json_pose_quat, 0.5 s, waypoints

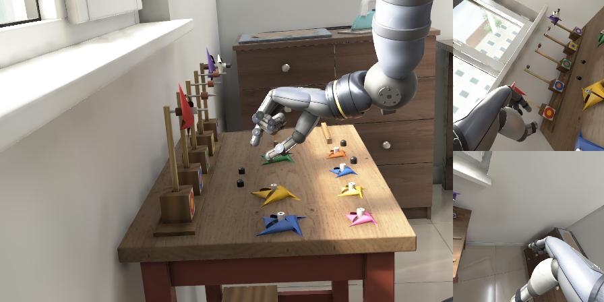R 545 -226 419, 0 0 -100, 100 0 0, 96, tips 15 -12 123, 21 106 124, 4 106 125, -13 107 122, -28 104 102. L 318 558 137, 51 41 -76, -85 10 -51, 11, tips 15 -29 124, 15 -65 126, 6 -44 74, -10 -40 66, -22 -39 60. Base. Camera -214 1243 393, 64 -71 -29, -76 -65 -8
{"right": {"position": [0.545, -0.226, 0.419], "rotation": [0.000, -0.707, -0.707, 0.000], "gripper": 0.096, "thumb": [0.015, -0.012, 0.123], "index": [0.021, 0.106, 0.124], "middle": [0.004, 0.106, 0.125], "ring": [-0.013, 0.107, 0.122], "little": [-0.028, 0.104, 0.102]}, "left": {"position": [0.318, 0.558, 0.137], "rotation": [0.344, -0.669, 0.657, -0.040], "gripper": 0.011, "thumb": [0.015, -0.029, 0.124], "index": [0.015, -0.065, 0.126], "middle": [0.006, -0.044, 0.074], "ring": [-0.010, -0.040, 0.066], "little": [-0.022, -0.039, 0.060]}, "base": [0.000, 0.000, 0.000]}

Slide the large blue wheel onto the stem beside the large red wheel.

{"left": {"position": [0.292, 0.560, 0.078], "rotation": [0.056, -0.756, 0.651, -0.024], "index": [0.014, -0.065, 0.126], "middle": [0.006, -0.043, 0.074], "little": [-0.021, -0.039, 0.060]}}
